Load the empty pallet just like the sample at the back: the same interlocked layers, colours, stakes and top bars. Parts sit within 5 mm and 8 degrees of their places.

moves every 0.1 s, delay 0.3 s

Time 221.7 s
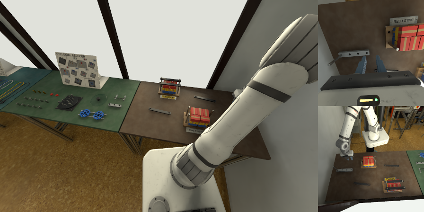C553 R625640355499600500402499517028e570527304

R566516504
R556516504
R540515502
R524512501
R512508501
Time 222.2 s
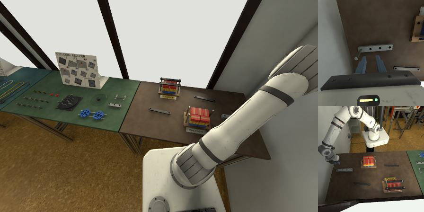C553 R660645357499600500402499517028e593544311

hold
R501502500
hold
hold
hold
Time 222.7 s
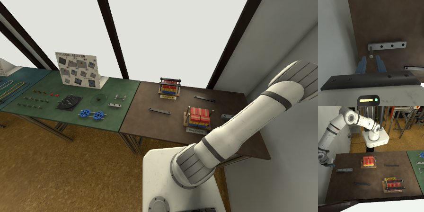C553 R672650358499600500402499517028e601552313

R499504500
R499509500
R499515500
R500519500500500500492
R500517500
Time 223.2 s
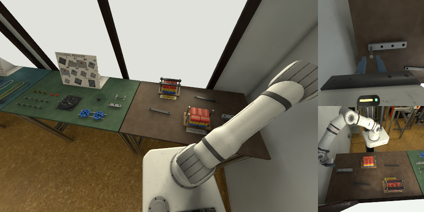C553 R672651358499600500402499517028e601553313

R500511500
R500505500
hold
hold
R500499500500500500487
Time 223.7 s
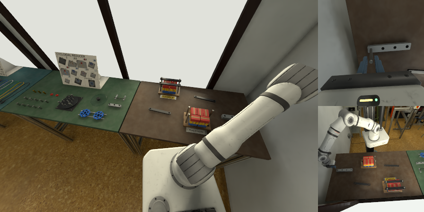C553 R672659358499600500402499517020e603556314

hold
hold
R500500500
hold
hold
